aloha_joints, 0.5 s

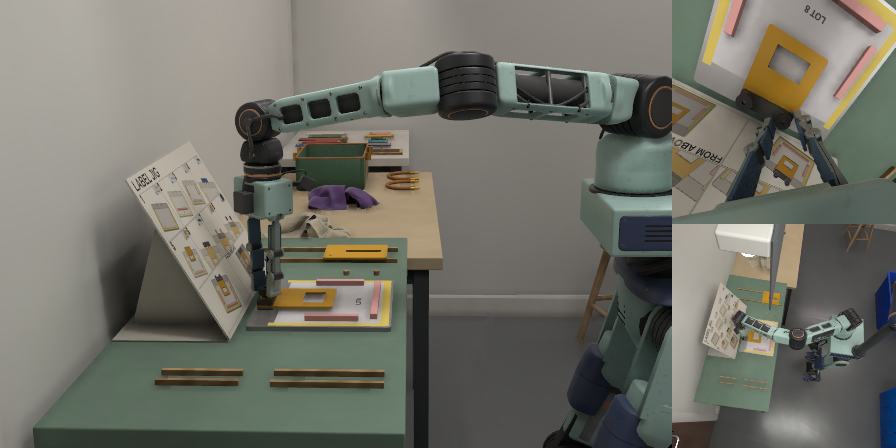R joints -37 80 -71 62 -108 -78 115, 670 90 57, 1 0 -100, -69 72 -1, 34. Torso joints 419. Base. Camera 424 1607 514, 8 -97 -23, -100 -7 -2
[-0.647, 1.396, -1.247, 1.086, -1.882, -1.362, 2.000, 0.25, 0.419, 0.000, 0.000, 0.000]

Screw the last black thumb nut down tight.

[-0.727, 1.305, -1.285, 1.230, -1.922, -1.392, 1.945, 0.25, 0.419, 0.000, 0.000, 0.000]
